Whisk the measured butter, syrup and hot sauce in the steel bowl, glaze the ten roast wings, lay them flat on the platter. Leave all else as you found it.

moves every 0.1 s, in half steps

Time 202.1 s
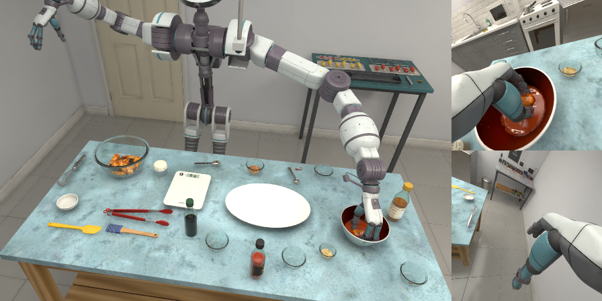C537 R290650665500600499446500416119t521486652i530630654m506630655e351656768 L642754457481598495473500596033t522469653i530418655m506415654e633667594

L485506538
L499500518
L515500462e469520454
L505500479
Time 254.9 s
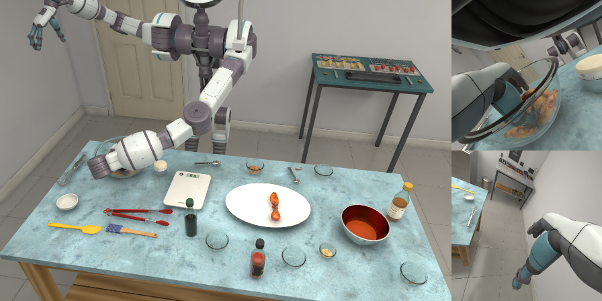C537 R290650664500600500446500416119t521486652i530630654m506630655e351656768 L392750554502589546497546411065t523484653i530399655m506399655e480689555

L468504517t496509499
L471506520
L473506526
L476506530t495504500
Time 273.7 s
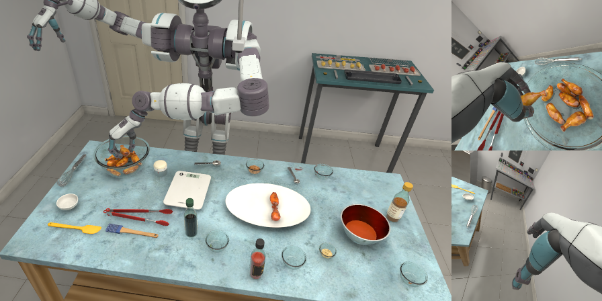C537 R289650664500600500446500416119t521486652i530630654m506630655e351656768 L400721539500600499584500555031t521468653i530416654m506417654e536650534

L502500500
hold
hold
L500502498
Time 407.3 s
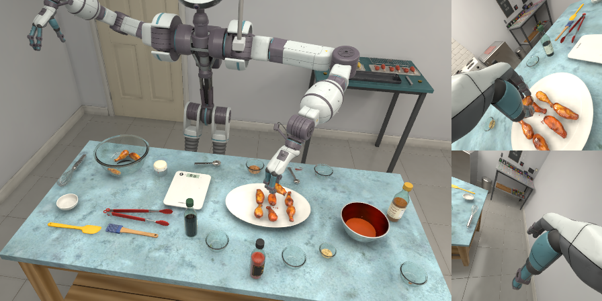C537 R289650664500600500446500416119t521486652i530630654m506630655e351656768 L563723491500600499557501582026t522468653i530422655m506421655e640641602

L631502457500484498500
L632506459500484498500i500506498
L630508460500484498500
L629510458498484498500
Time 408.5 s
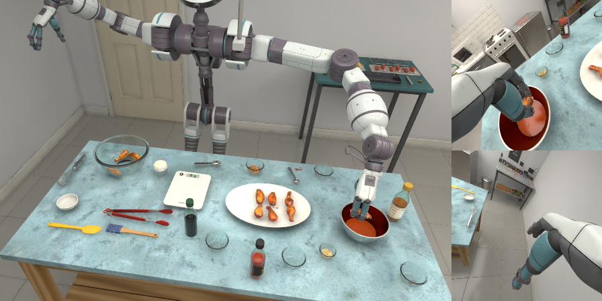C537 R290650664500600500446500416119t521486652i530630654m506630655e351656768 L639733467500600499528501596025t522468653i530423654m506421655e639644600

L537580489
L510582497
L502572500500498498500
L498554500
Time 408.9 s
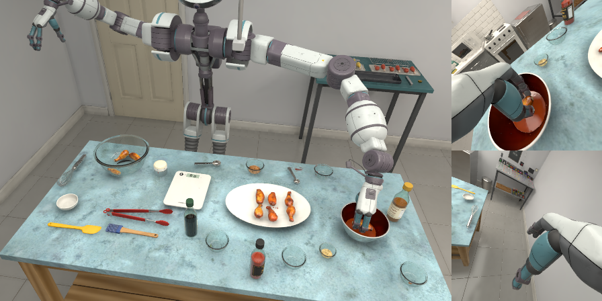C537 R290650664500600500446500416119t521486652i530630654m506630655e351656768 L641748466501600498527501596025t522468653i530423654m506421655e635649594

L498544502t500493499i500504499m500504498e492510485
L500526502
hold
L500498498t500491498
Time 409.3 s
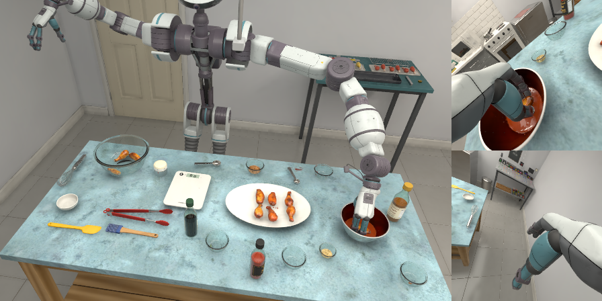C537 R290650664500600500446500416119t521486652i530630654m506630655e351656768 L641753466501600498527501596026t522468654i530423654m505422655e634650592

L500500500
hold
hold
hold
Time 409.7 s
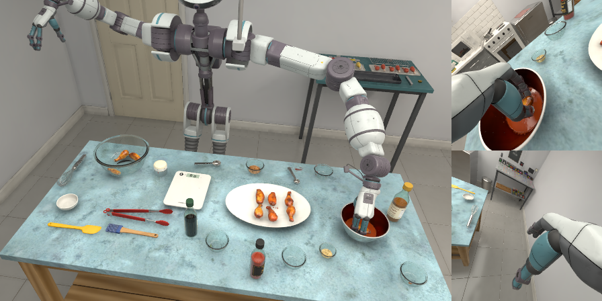C537 R289650664500600500446500416119t521486652i530630654m506630655e351656768 L641753466501600498527501596026t522468653i530423655m505421655e634650592

hold
Lt500492499i500503499m500503499
Lt500497499i500498499m500498499
Lt500503500i500491500m500491500
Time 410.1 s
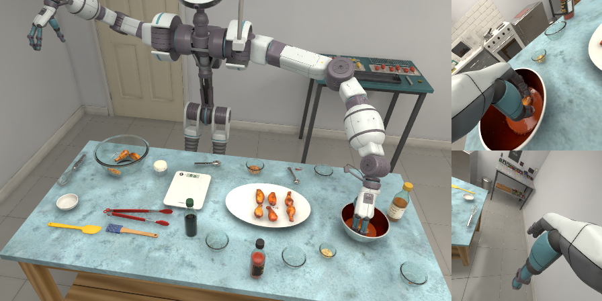C537 R290650664500600500446500416119t521486652i530630654m506630655e351656768 L641753466501600498527501596027t522468653i530421654m505419655e634650592

Lt499506500i500489501m501490500
Lt499507500i500490501m501491500
Lt500504500i500495500m500496500
hold
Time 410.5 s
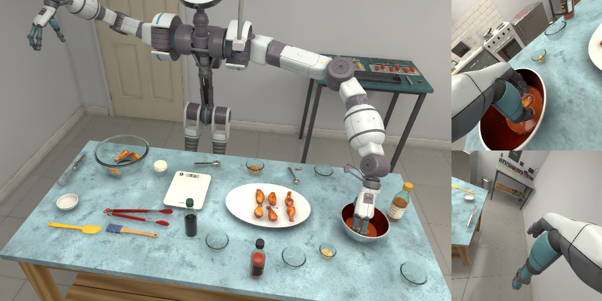C537 R289650664500600500446500416119t521486652i530630654m506630655e351656768 L641753466501600498527501596044t521474653i530410655m506410655e634650592

hold
L502500500
L506504499
L510508499500500502500
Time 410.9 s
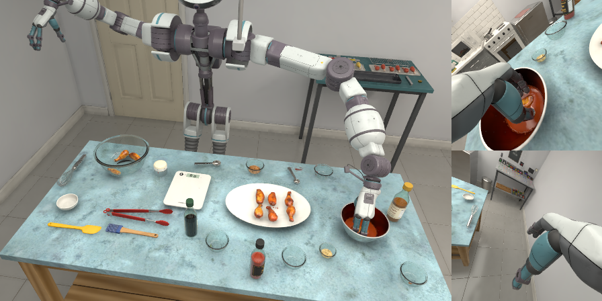C537 R289650664500600500446500416119t521486652i530630654m506630655e351656768 L642753466501600498527501596044t521474653i530410655m506410655e634651591

L512510500502500502500
L514510500
L514508498502498502500
L510508499
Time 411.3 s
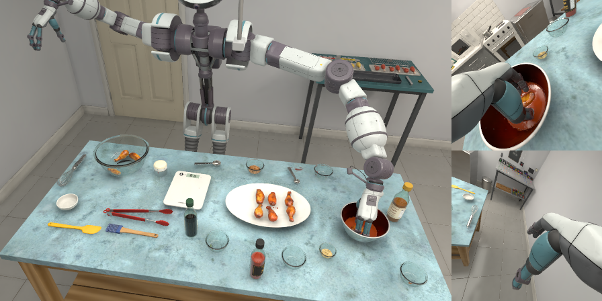C537 R289650664500600500446500416119t521486652i530630654m506630655e351656768 L645755466500600500527500596044t521474653i530410655m506410655e633652590

L506504499
hold
hold
Li500501500
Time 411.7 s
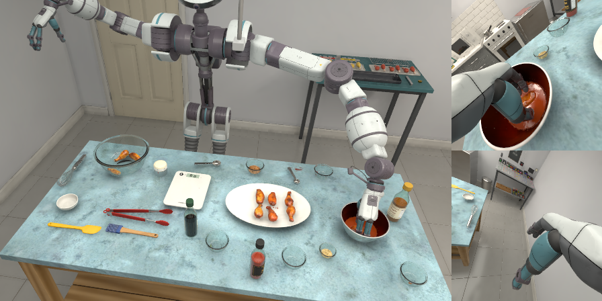C537 R289651664500600500446500416119t521486652i530630654m506630655e351656768 L645755466500600500526501596044t522474653i530410655m506410655e632653589

hold
hold
hold
Lt500499500m500501500
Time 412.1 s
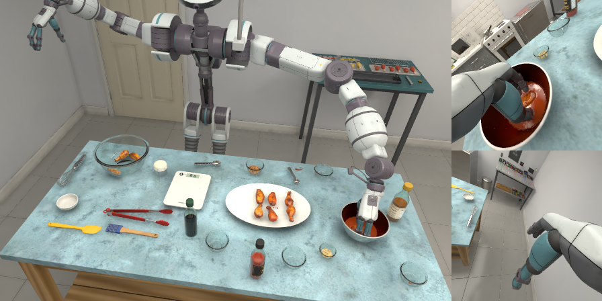C537 R289651664500600500446500416119t521486652i530630654m506630655e351656768 L645755466500600500526501596044t522474653i530410655m506410655e633653589

L502502500t500496500i500504500m500504500
L502500500t500495500i500505500m500505500
Lt500495500i500505500m500505500
Lt500496500i500505500m500505500
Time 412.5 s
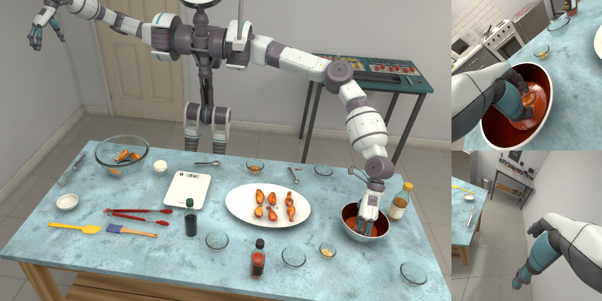C537 R290650664500600500446500416119t521486652i530630654m506630655e351656768 L645755466500600500526500596035t522470653i530414655m506415655e633653590

Lt500501500i500502500m500505500
L498502500t500496499i500503499m500502499
Lt500491499i500505499m500503499
Lt500488498i500506499m500503499
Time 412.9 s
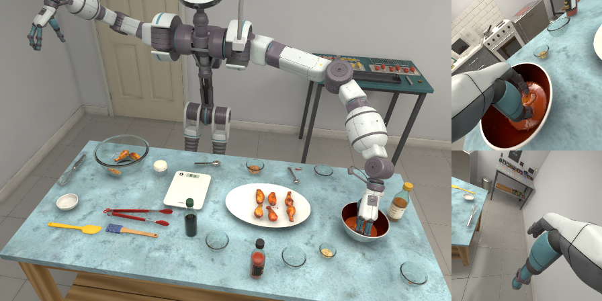C537 R289650664500600500446500416119t521486652i530630654m506630655e351656768 L645755466500600500526500596033t522470654i530416654m505417655e633653590

L499500490
L496498486t500489498i500507499m500504499
L501498510
L509498533
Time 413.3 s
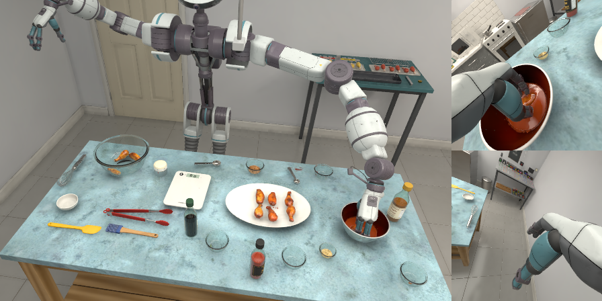C537 R289650664500600500446500416119t521486652i530630654m506630655e351656768 L645755466500600500526500596031t521468653i530417655m505417655e632653589

L505500507
L492500469t501489497i500507498m501505498
L492502485e489500481
L508504525e515486524
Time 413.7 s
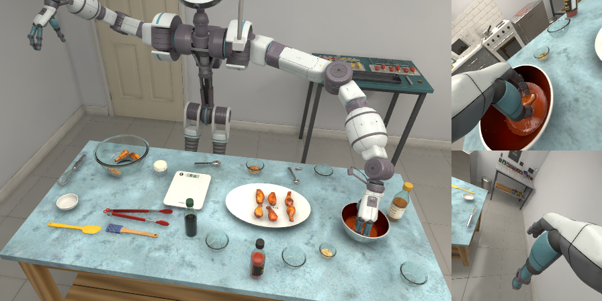C537 R289650664500600500446500416119t521486652i530630654m506630655e351656769 L645754465500600500527500596030t521468653i530418655m506418654e632653588

L508500515
L495500478
L492496475
L500490500
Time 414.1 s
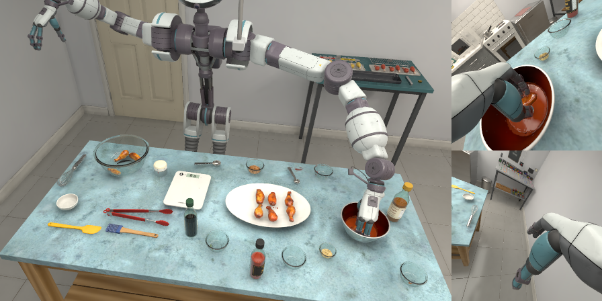C537 R290650664500600500446500416119t521486652i530630654m506630655e351656769 L645754464500600500527500596030t521468653i530418655m506418654e631653587

L506472513
L501450510
L501432504
L500424502
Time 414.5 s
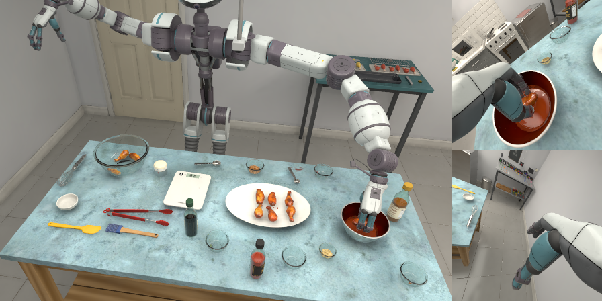C537 R290650664500600500446500416119t521486652i530630654m506630655e351656768 L645744466500600500526500596030t521468653i530418655m506418654e635649593

L498426498e511470521
L499436496
L499460496
hold
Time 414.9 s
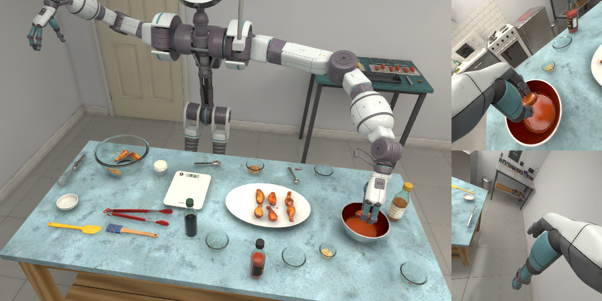C537 R289651664500600500446500416119t521486652i530630654m506630655e351656768 L645733466500600500526500596030t521468653i530418655m506418654e637644596

hold
hold
L500498500
hold
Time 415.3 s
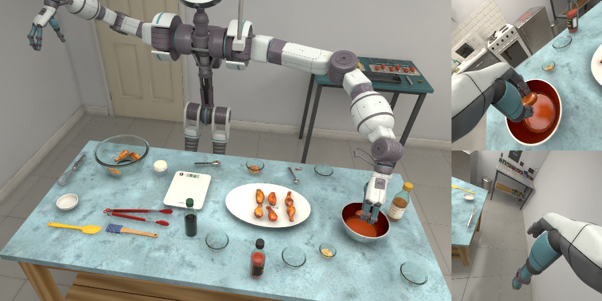C537 R290650664500600500446500416119t521486652i530630654m506630655e351656768 L645733466500600500526500596030t521468653i530418655m506418654e637645596

hold
hold
hold
hold
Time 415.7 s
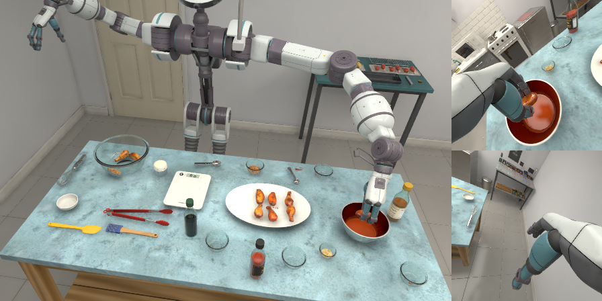C537 R289650664500600500446500416119t521486652i530630654m506630655e351656768 L645733466500600500526500596030t521468653i530418655m506418654e637644596

hold
hold
hold
L471494506498512500500
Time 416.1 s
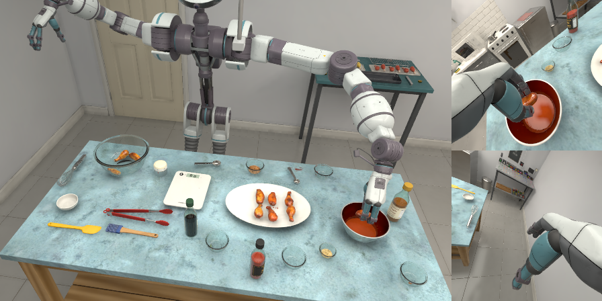C537 R289650664500600500446500416119t521486652i530630654m506630655e351656768 L645733466500600500527500596030t521468653i530418655m506418654e637644596

L437490515498524500500
L410484521498532498500
L398482524496536499500
L390478523496540501500
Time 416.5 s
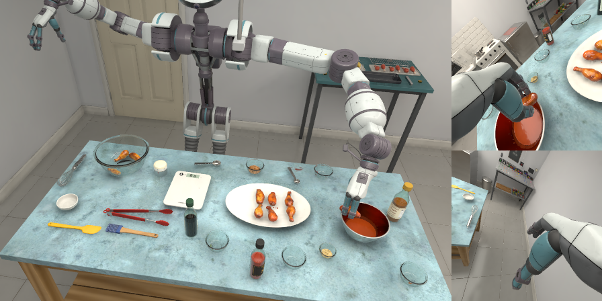C537 R290650664500600500446500416119t521486652i530630654m506630655e351656768 L627729470501600497548502588030t521468653i530418655m506418654e639644600

L390480525498542500500
L390480523498542500500e500492500
L390482523496542503500e497490494
L388484524496540503500
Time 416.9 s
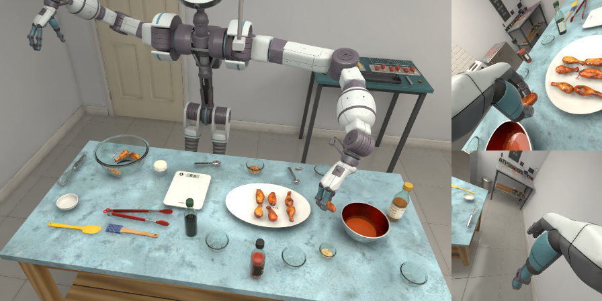C537 R290650664500600500446500416119t521486652i530630654m506630655e351656768 L605726475500600494571504570030t521468653i530418655m506418654e639644601

L388488524496540503500
L388500526498542502500
L390506525498542502500
L390514523498540502500e483500468
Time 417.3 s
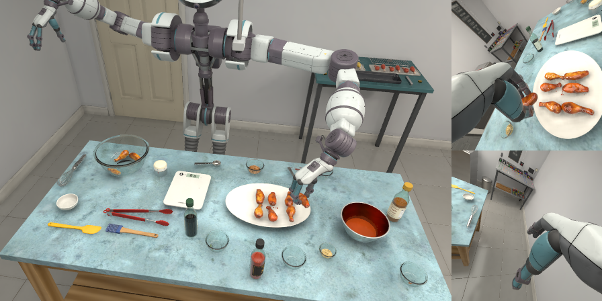C537 R289650664500600500446500416119t521486652i530630654m506630655e351656768 L583725479498600492588506548030t521468653i530418655m506418654e638644598

L392522523499540504500e478498461
L394528523497542505500e474502455
L396530523497542505500e471506454
L396536525497540505500e466510448
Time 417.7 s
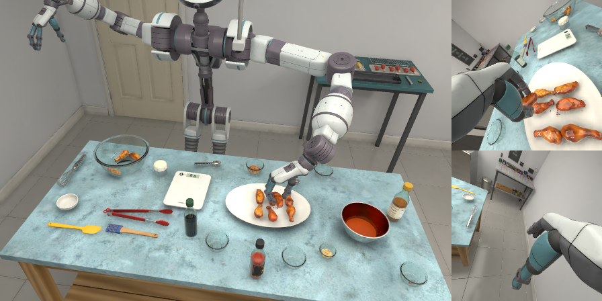C537 R289650664500600500446500416119t521486652i530630654m506630655e351656768 L561731484494599490598508521030t521468653i530418655m506418654e633644589

L398540524498540502500e464512446
L398532520497538505500e463514449
L404542522498536502500e458518445
L426548516498528502500e461520453
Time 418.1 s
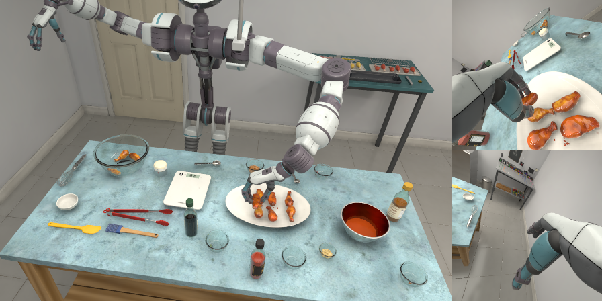C537 R289650664500600500446500416119t521486652i530630654m506630655e351656768 L541739488490599491599510495030t521468653i530418655m506418654e625647579

L449556511498520502500e466522462
L475560508500510502500
L490554503
L498532500500502500500
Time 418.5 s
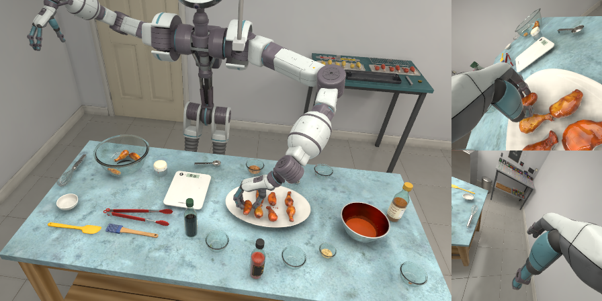C537 R289650664500600500446500416119t521486652i530630654m506630655e351656768 L536750489489599491599510488029t521467653i530418655m506418654e620651573

L500512500
hold
hold
hold
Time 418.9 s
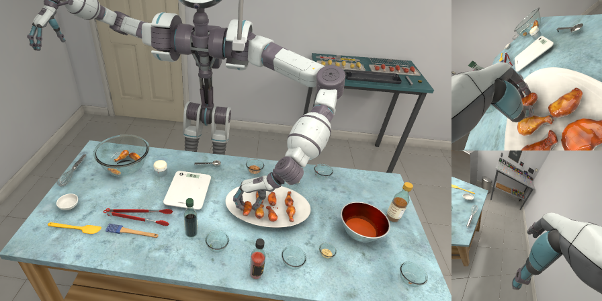C537 R289650664500600500446500416119t521486652i530630654m506630655e351656768 L536751489489599491599510487030t521467653i530418655m506418654e619652572

L502508500
L502514500
L500518500
L500514500
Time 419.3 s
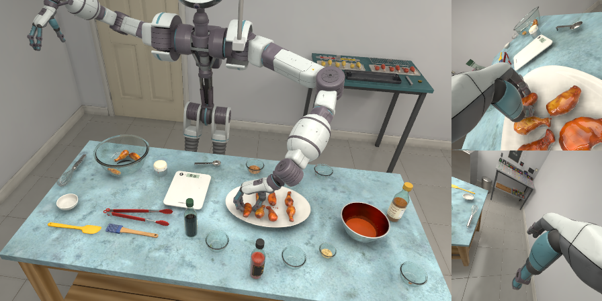C537 R290650664500600500446500416119t521486652i530630654m506630655e351656768 L536753489489599491599510487029t522467653i530418654m506418654e619653572

hold
hold
hold
hold
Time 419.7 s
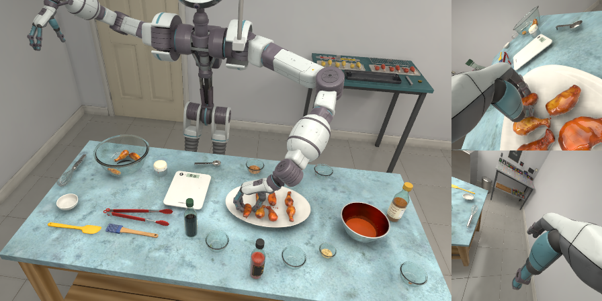C537 R289650664500600500446500416119t521486652i530630654m506630655e351656768 L536754489489599491599510487029t522467653i530418654m506418654e619654572

hold
hold
hold
Lt500495499i500503499m500502499
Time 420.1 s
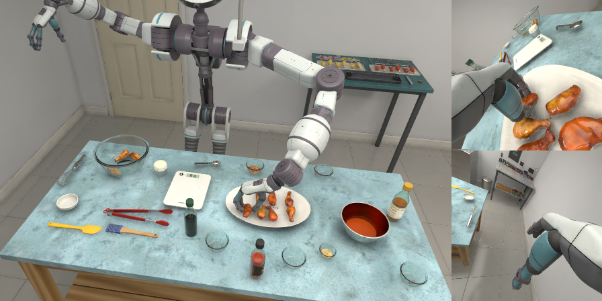C537 R289650664500600500446500416119t521486652i530630654m506630655e351656768 L536754489489599491599510487029t522467653i530418654m506418654e619654572

Lt501500500i500500501m500501500
Lt500501500i500499500m500499500
Lt500501500
Lt500501500i500499499m500499500
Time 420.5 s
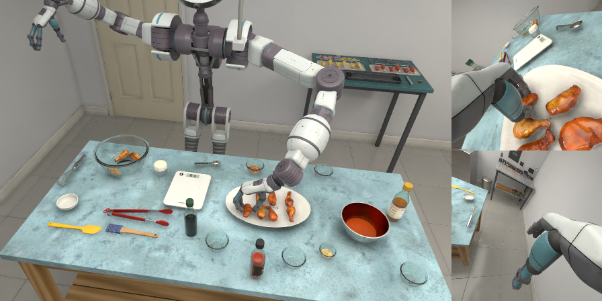C537 R289650664500600500446500416119t521486652i530630654m506630655e351656768 L536754489489599491599510487032t522468653i530417655m506416654e619654572

Lt500501500i500499500m500499500
Lt500505500i500496500m500496500
Li500496500m500495500
Lt500506500i500497500
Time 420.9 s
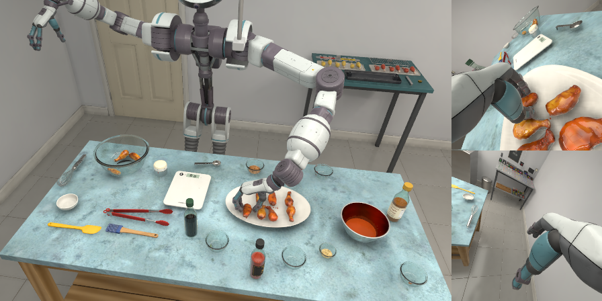C537 R289650664500600500446500416119t521486652i530630654m506630655e351656768 L536754489489599491599510487038t522470652i530413654m506412655e619654572

Li500499500m500499500
Lt500505501m500501500
hold
L500486500
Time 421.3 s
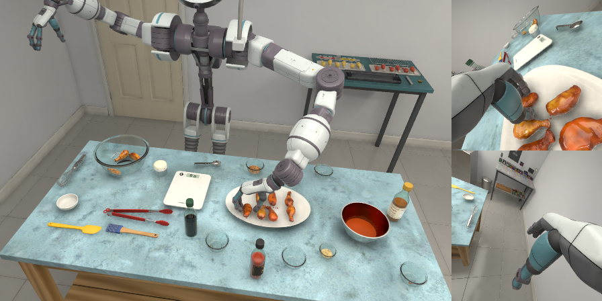C537 R289650664500600500446500416119t521486652i530630654m506630655e351656768 L536754489489599491599510487041t521473653i530412654m506412655e619654572

L502460502e511480509
L493434505t501500500m500499500e514470512
L474426516500504502500t500498500i500499500e509468509
L442436530502508500500e497472496
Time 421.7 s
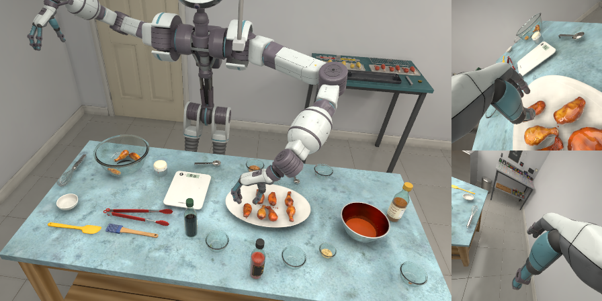C537 R290650664500600500446500416119t521486652i530630654m506630655e351656768 L533741491488599491598511486042t522474653i530412654m506411655e621649574

L409456543506512499500e483480480
L386470550506514499500e469484466
L378472551506516499500i499500500e460484459
L378470553506516499500e453482456
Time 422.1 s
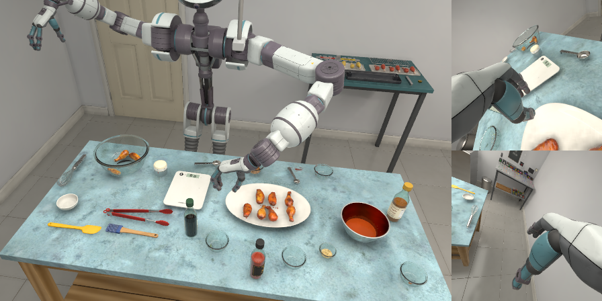C537 R289650664500600500446500416119t521486652i530630654m506630655e351656768 L510734501489599496597510477042t522473653i530411654m506411655e616645569

L379474555506516499500e449486453
L379472555504516501500e442486450
L379476555506516501500e436486448
L377478556506516499500e428486447
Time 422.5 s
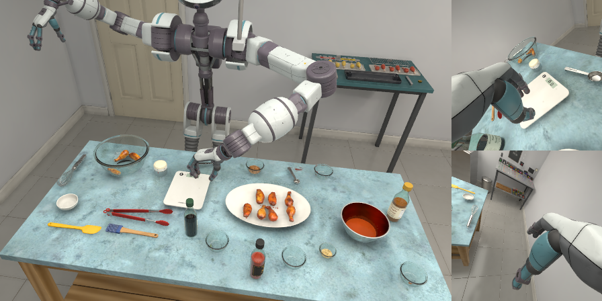C537 R290650664500600500446500416119t521486652i530630654m506630655e351656768 L486729513489599501594510466042t522473653i530411654m506411655e605641559

L376478554506516499500e420488447
L376482554504516499500e414490445
L376486554504516499500e410492448
L377488556504516499500e402494449
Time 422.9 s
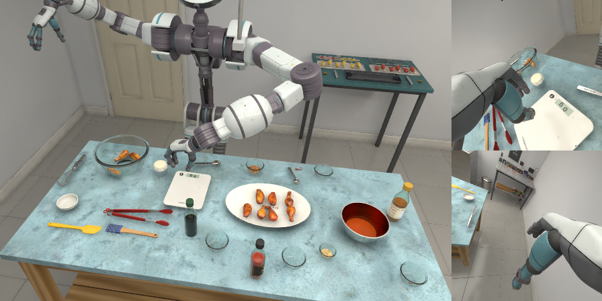C537 R289650664500600500446500416119t521486652i530630654m506630655e351656768 L461726524491599505589510456042t522473653i529411654m506411655e587639548

L375490556506516499500e394494452
L375492556506516499500e389498457
L375494556504516499500e386502462
L377494556504516499500e382504468
